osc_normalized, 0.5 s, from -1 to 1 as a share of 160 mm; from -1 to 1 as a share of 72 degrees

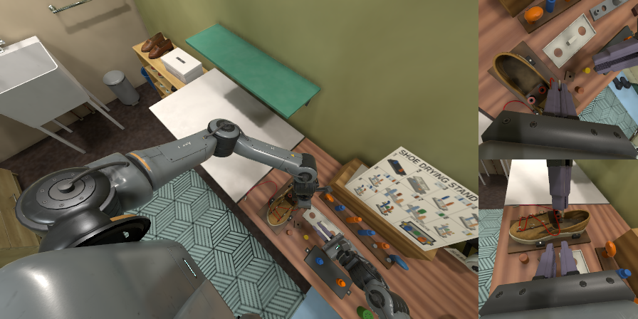R 465 -187 153, 26 79 -56, 95 -11 29, 14. L 491 -78 173, 8 -35 -93, -78 -60 16, 5. Base. Camera 201 43 922, 28 30 -91, 72 -69 0

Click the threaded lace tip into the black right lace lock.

[-0.059, 0.097, -0.062, -0.021, 0.051, 0.062, 0.70, 0.014, 0.076, -0.073, 0.204, 0.077, 0.147, 1.00, 0.000, 0.000, 0.000]
